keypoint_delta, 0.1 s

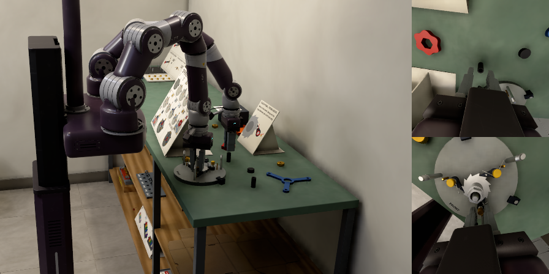R -2 702 1646, 0 100 0, 98 0 -21, 20. L 117 693 1828, 1 100 0, 22 0 -97, 32. Base. Camera 756, 1 34 94, 100 -4 0

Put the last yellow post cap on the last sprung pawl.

R500500500492500502508500498 L500500500 B500500500
